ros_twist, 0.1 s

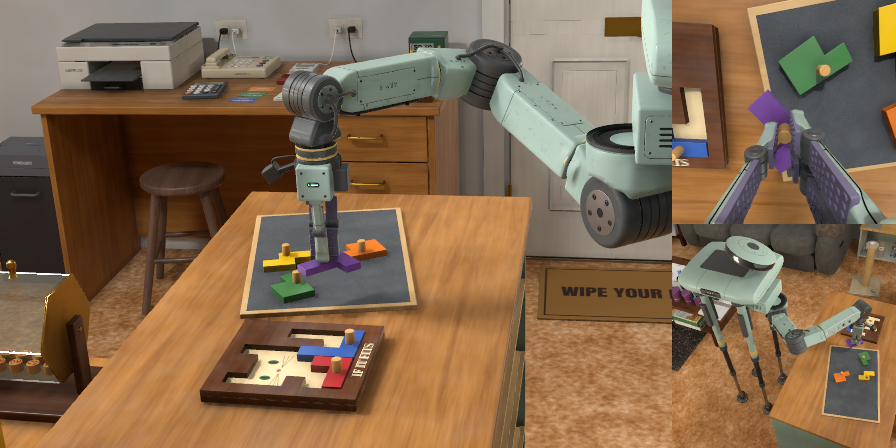R 688 26 103, 0 -1 -100, 5 -100 1, 11. Base. Camera 290 1565 757, 22 -91 -36, -97 -21 -6

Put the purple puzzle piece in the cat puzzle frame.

twist: {linear: {x: -0.024, y: 0.214, z: -0.002}, angular: {x: 0.02, y: -0.03, z: -1.25}}
gripper: {position: 0.000}
cmd_vel: {linear: {x: 0.000, y: 0.000}, angular: {z: 0.00}}
